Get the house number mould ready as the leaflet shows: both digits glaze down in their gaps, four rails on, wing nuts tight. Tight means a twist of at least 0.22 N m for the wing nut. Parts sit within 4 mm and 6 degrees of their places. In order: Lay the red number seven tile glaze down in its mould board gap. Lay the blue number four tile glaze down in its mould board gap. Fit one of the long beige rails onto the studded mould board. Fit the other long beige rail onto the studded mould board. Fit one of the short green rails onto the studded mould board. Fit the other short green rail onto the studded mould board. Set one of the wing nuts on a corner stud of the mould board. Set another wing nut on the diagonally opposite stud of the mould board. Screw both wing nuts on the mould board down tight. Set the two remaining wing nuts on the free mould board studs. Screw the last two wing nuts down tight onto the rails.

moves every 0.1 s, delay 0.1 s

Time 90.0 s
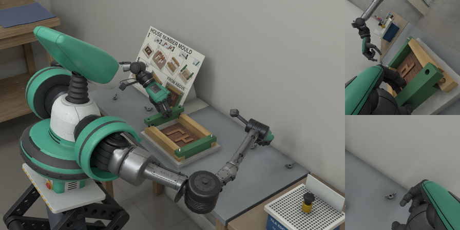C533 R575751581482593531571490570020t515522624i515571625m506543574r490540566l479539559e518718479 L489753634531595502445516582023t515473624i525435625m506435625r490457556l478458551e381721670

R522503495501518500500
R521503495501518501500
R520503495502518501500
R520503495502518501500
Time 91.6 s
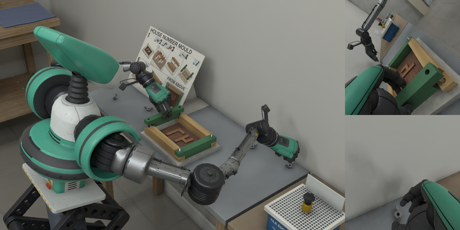C533 R606758574519590539595494468020t515522624i515571625m506543574r490540566l479539559e522722494 L489753634531595502445516582023t515473624i525436625m506435625r490457556l478458551e381721670

R505505499501518501500
R503506500501518501500
R502506500501518501500e503500520
R500504500501514501500
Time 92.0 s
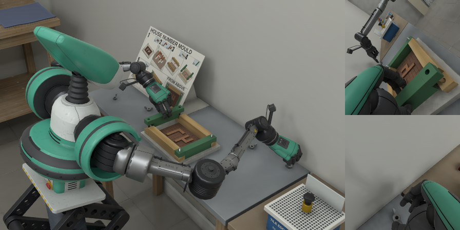C533 R608761573527590535583496444020t515522624i515571625m506543574r490540566l479539559e523723502 L489753634531595502445516582023t515473624i525436625m506435625r490457556l478458551e382721670

R500501500500507500500
hold
hold
hold
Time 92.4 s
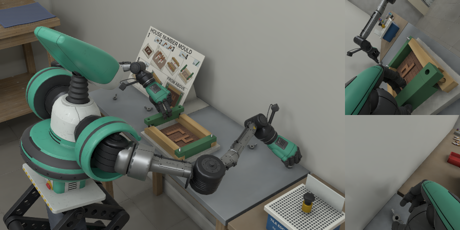C533 R608762573530590532577497436020t515522624i515571625m506543574r490540566l479539559e524723504 L489753634531595502445516582023t515473624i525436625m506435625r490457556l478458551e382721670

R501510501 L500503500
R503520501 L500506500
R503521500500501500500 L500508500
R502515499 L500507500
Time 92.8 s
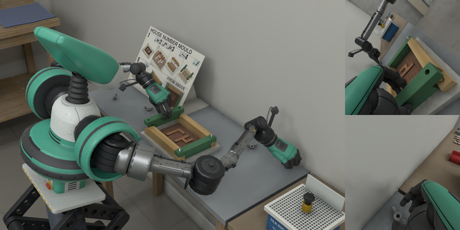C533 R609767573530590532577497436020t515522624i515571625m506543574r490540566l479539559e523725506 L489754634531595502445516582023t515473624i525436625m506435625r490457556l478458551e381722670

R500508499 Lt503478493i498511497m500509497
R499504500
L500500500
Rt498499501
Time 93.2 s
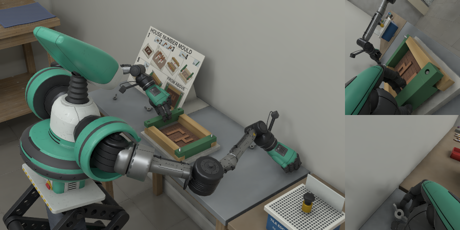C533 R609769573531590532576497436019t517523624i515571625m506543574r490540566l479539559e523726506 L488756634531595502445516582023t516473624i524435625m506435625r490457556l478458551e381722669

Rt497499501
L501505500
Rt497498500 L501510500
Rt497498500 L501510500
L501507500
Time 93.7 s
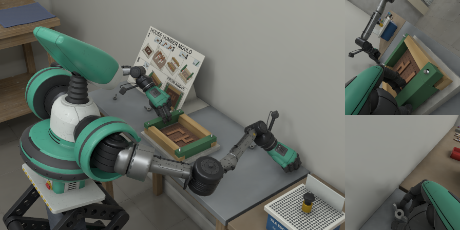C533 R609769573531590532576497436019t516523624i515571625m506543574r490540566l479539559e523726506 L488759634531595502445516582023t516473624i524435625m506435625r490457556l478458551e381723669

Rt496497500 L501504500
hold
R500504500
Rt496497501
Rt497500501i499498500 Lt502483495i498509497m500507498
R500503500t499503500i500496500 Lt501494499i499503499m500502499
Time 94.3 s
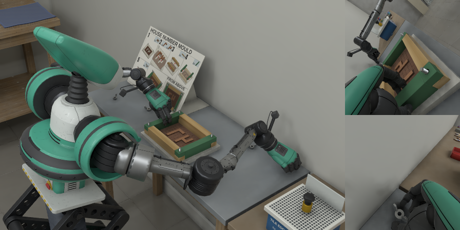C533 R609769573531589532576497436019t516523625i515571625m506543574r490540566l479539559e523726506 L489760634532595502446516582023t516473624i524435625m506435625r490457556l478458551e381723669

R500502500t499505500i500496500 Lt500501500i500499500m500499500
Rt499505500i500495500 Lt500501500m500499500
Rt499505500i500495500 L501500500t500502500i500498500m500498500
Rt499506500i500495500 L501492500t500502500i500498500m500498500
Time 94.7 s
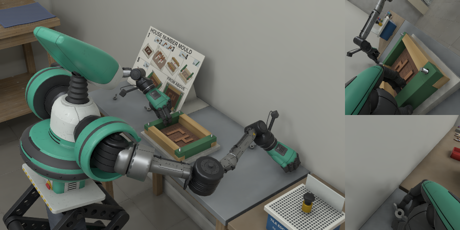C533 R609769573530590532577497436013t517526625i515565625m506543574r490540566l479539559e523726506 L489760634531595502445516582027t515475624i524433625m506433625r490457556l478458551e381723669

Rt498506499i500495500 L501483500t500505500i500494500m500494500r500501502l500501501
R501502499t498506499i500495500 L500476500t500507500i500492500m500493500r500503503e502489502
Rt498506499i500495500 L500472500t500505500m500494500r500502506l501502505
Rt498502499i500498499 L500472500r500501504l501501504
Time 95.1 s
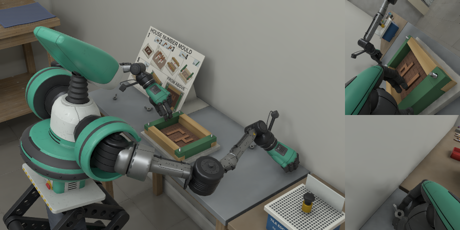C533 R609769573531590532576497436007t516530625i515561626m506543574r490540566l479539559e523725506 L489751635532595502445516582041t515481624i524426625m506426625r490460559l478460552e382720670

Rt499506498i501494498m500500499r500500499l500500499 L500477500r500500503l501501506
Rt500511497i502490497m500500497r500500497l500500497 L501487500r500499504
Rt500512497i502489497 Ll500501504
Rm500500497r500500497 Lr500499503l500500502
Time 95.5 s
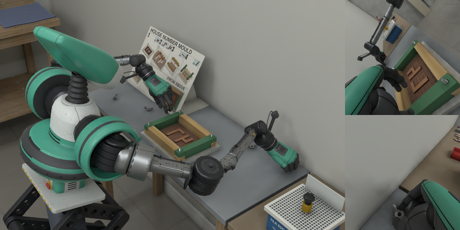C533 R609769573531590532576497436006t517530624i516559625m506544572r490540564l479539557e523725506 L489745634531595502445516582042t515482624i524425625m506425625r490459564l479461558e383718670

Rt499512497m500500497r500500497l500500498 Lr500500502
Rm500500497l501500498
Rm500500497r500500497l501501498 Lt500503501i499495501m500504498
Rm500500497r500500497l500501498 Lt500512502i497485502m499517488
Lt500522500i494476500m499530468
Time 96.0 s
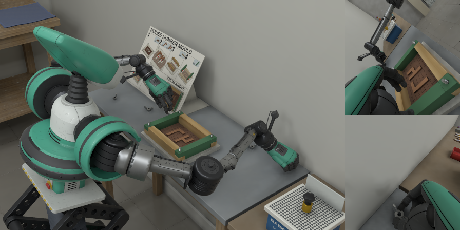C533 R609769573531590532576497436006t517531624i516559626m506544568r491540560l479540554e523725506 L489745634531595502445516582046t515486625i523419627m506431622r490459566l478461559e383718670

Rt500512496m500500497r500501497l500500498 Lt500525498i493478498m500526458
Lt500519497i494484496m501514466
Rm500500497l500501498 Lm501503483
Rt500512497i501489496m500501498r499501499 Lm501501494
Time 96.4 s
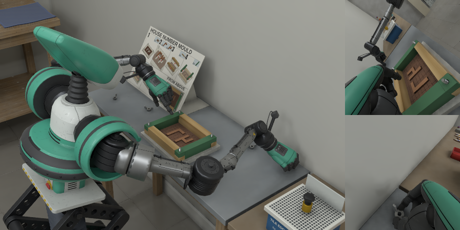C533 R609769573531590532576497436006t517531624i516559626m506544565r491541557l479541552e523725506 L489745634531595502445516582070t515511623i516395624m506457579r490459566l478461559e383718670

Lm500500495
hold
R500496500500498500500r500502499 L499500502500496501500t500491501i500512502
R500487500500496500500 L496502508498489501500t500485501i500518502
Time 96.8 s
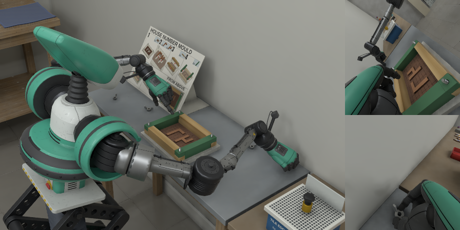C533 R609769573530590532577497436006t517531624i516559625m507545563r490542556l478541551e523725506 L489745635531595503444516581069t515510623i515396624m506457574r490459566l478461559e382718670

R498478500500492500500t500510497i501491497 L494504513497485501500t500485501i500517501
R494475501500486500500t501507498i501495498 L492504516497483501500t500487500i500513500
R489476504500482500500t501506499i501496499m500500501r500500501l500500501 L491504516497482502500t500487500i500513500
R484479506500481500500i501494499m500500502r500499502 L491504516497482502500t500486500i500513500
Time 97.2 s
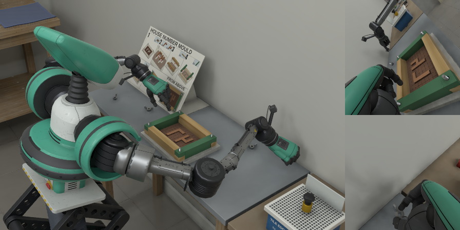C533 R607759574524590537588497452006t516531624i516560625m507545563r490543556l478542551e523722499 L485747641528596506425518564040t515492624i515417625m506457574r490459566l478461559e374716670

R480481508500481500500t500505499i500494498m500499503l501499502e499491478 L492504517497483502500t500487500i500511500
R476482509500481500500r500499502 L492504518497483502500t500490500i500505500
R472483511500481500500i501493498 L491504518497483502500t500502500i500501500
R469485513501481501500t501507498i501493498 L491503518498483501500t500498499i500506499m500500499r500500499l500500499
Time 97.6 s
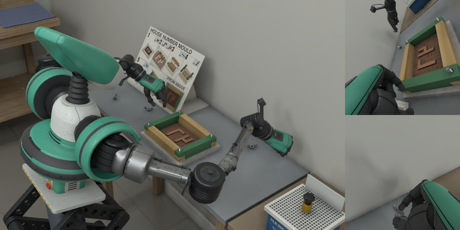C533 R596752579513590542598496478006t516531625i516560625m507544566r490542559l479541553e522719490 L482748649523597508411518541023t515480624i515427625m506457574r490459566l478461560e368714668

R466487514501482501500t501509498i501492498m500501499r500501499 L491504518498483501500t500498500i500502500m500499500r500501500l501500500
R464488515500482500500t501510497i501491497m500501498l500501499 L491504518497482502500i500502500
R463489516500481500500t500508498r499501498 L491504518497482502500t500500501i500499501m500500501
R462491516500481501500t500506499i501493498l500501499 L492504517497483502500t500499500i500501500
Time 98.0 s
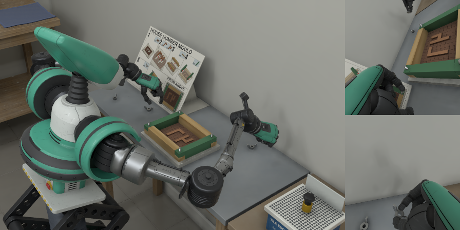C533 R580747586501590544600496506006t517531624i516560625m507545564r490543558l479541552e521718485 L478750657518598509403517515021t515478624i516429625m506456574r490460566l479461559e362712667

R462493516500481501500t501508498i501492497e498495493 L492504517497483502500i499500500
R461494517501481500500t501507498i501493498 L492504516497483502500
R462495516501481500500t501509498i501492498 L493505515497483502500
R463497515500481501500t501507498i501493498 L493506514497483502500
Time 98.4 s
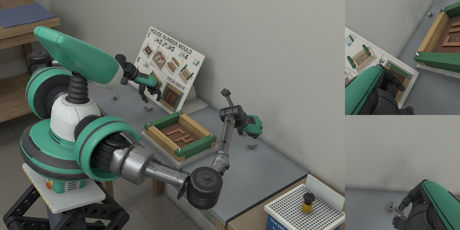C533 R563744593488590543594496534006t517531625i516560625m507545564r490543557l478542552e520717483 L475752664513599508402514489020t515478624i515429625m506457574r490460566l479461559e360711666

R465498515500482501500t501508498i501492498 L494505514498482502500
R467500515500482500500t501509497i502491497m500500499l500500499 L494505513498482502500
R470501514500481500500t500506498i501494498 L495506511497483501500
R473502513500481500500t500505499m500500501r500500501l500499501 L496507510497483501500
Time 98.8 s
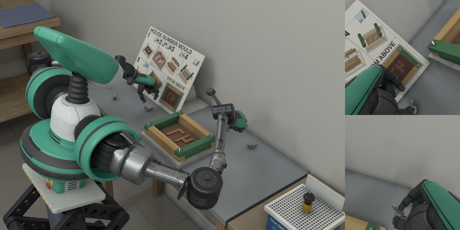C533 R548744599477590537581497558006t517531624i516560625m507545564r490543557l478542551e520718485 L472755670509599507408511463020t515478624i515429625m506457574r490460566l479461559e360711666

R476504511500481500500i500495499m500499502 L496507508497483502500
R480506509500481501500r500499502l501499502 L497507507497482502500
R485506507501482501500m500500502 L498508505497482502500e510502504
R491508505501482500500e502503507 L499509503497483502500e512504504
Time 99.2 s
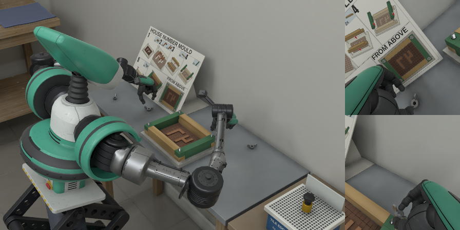C533 R539746603467590530562497578006t517531625i515561626m507544565r490542559l478540553e521720488 L470759673505600503420506440020t515478624i515429625m506457574r490460566l479461559e364713667

R495508503500485500500 L500507503498486502500
R498503501500492500500 L500504501
hold
hold
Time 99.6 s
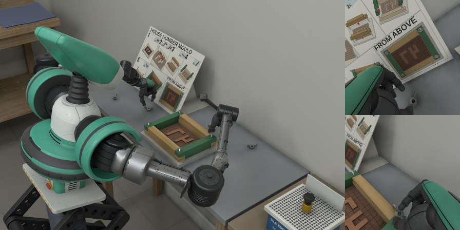C533 R538749604463590525550497586007t517531625i515561626m507544566r490542559l478540553e522721490 L470761674502600502429503430020t515478624i515429625m506457574r490460566l479461559e366714668

hold
R500503499 L500507500500501500500
R500507499500500499500 L500515500500502500500
R500507499 L500517501
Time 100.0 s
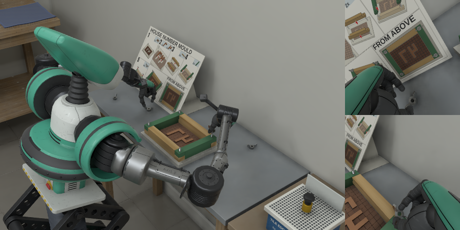C533 R538750603464590525550496586007t517531625i515561626m507544566r490542559l478540553e521721489 L470764674502600502428503431020t515478624i515429625m506457574r490460566l479461559e366715668

R500505500 L500515500
R500504500 L500512499
R500504500 L500509500
L500504500
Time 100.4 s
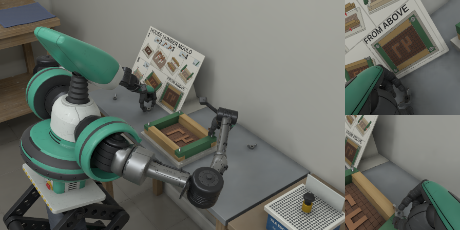C533 R538752603464590525550496586006t517531625i515561626m507544566r490542559l478540553e521722489 L471769674502600502427503431020t515478624i515429625m506457574r490460566l479461559e366716668

hold
R500500500
hold
hold
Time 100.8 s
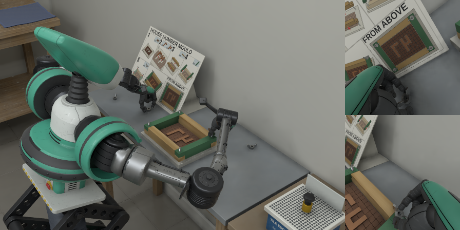C533 R538752603464590525550496586006t517531625i515561626m507544566r490542559l478540553e521722489 L471769674502600502427503431020t515477624i515429625m506457574r490460566l479461559e366716668

hold
R500503500 Lt500496500i500505500
R500505500
R500504500 Lt500496500i500505500
Lt500496500i500505500
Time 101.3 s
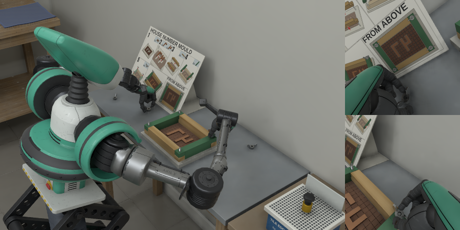C533 R538754603464590525550496586006t517531625i515561626m507544566r490542559l478540553e521723489 L471769673502600502427503431015t515475624i515433625m506457574r490460566l479461559e366716668

Ri501493498 Lt500496500i500505500
Lt500496500i501505500
Lt500495500i501506500
Lt500495500i501505500
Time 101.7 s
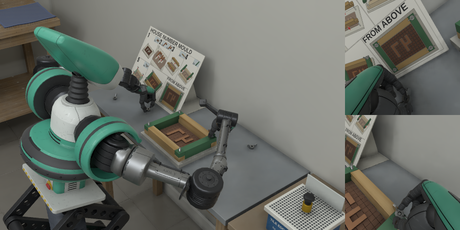C533 R538754603464590525550496586006t517531625i515561626m507544566r490542559l478540553e521723489 L471769673502600502427503431009t515472625i516439626m506457574r490460566l479461559e366716668

Lt500495500i500505500
Lt500497499i500503499
Lt501493498i501507498m500500499r500499499l500500499
Lt501488496i502510496m500500497r500500497l500500497
